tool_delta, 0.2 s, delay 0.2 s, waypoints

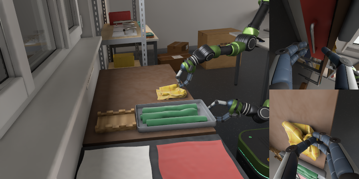R 236 540 1293, -39 91 -13, 91 41 13, 0, tips 0 -2 141, 12 5 147, -12 -3 144. L 360 624 1090, -88 36 30, -34 -93 12, 40, tips 0 29 146, 12 -28 147, -12 -28 146. Base. Camera 1370, -3 39 92, 100 7 0

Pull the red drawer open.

R500501500500500501501t500520487i500478487m500482489 L502496506498501500499t500500500i500500500m500500500 B501500500
